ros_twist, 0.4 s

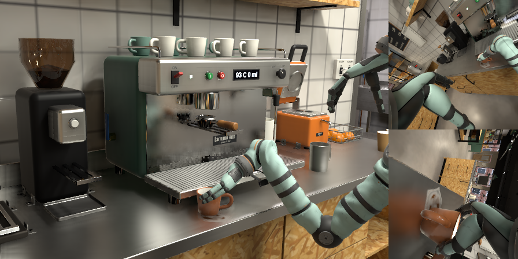R 595 -290 955, 76 -20 -62, 26 97 1, 65, tips 13 1 104, 18 79 105, 4 79 105. L 276 -54 1255, 0 0 -100, -100 0 0, 81, tips 13 10 103, 18 -89 104, 3 -89 105. Camera 509 802 1371, 12 -97 -20, -99 -12 2

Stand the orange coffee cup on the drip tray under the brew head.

right_twist: {linear: {x: 0.000, y: 0.000, z: 0.000}, angular: {x: 0.00, y: 0.00, z: 0.00}}
right_gripper: {position: 0.048}
right_thumb: {thumb_x: 0.003, thumb_y: 0.073, thumb_z: -0.009}
right_index: {index_x: -0.002, index_y: -0.036, index_z: 0.002}
right_middle: {middle_x: 0.000, middle_y: -0.006, middle_z: -0.001}
left_twist: {linear: {x: 0.000, y: 0.000, z: 0.000}, angular: {x: 0.00, y: 0.00, z: 0.00}}
left_gripper: {position: 0.081}
left_thumb: {thumb_x: 0.000, thumb_y: 0.000, thumb_z: 0.000}
left_index: {index_x: 0.000, index_y: 0.000, index_z: 0.000}
left_middle: {middle_x: 0.000, middle_y: 0.000, middle_z: 0.000}
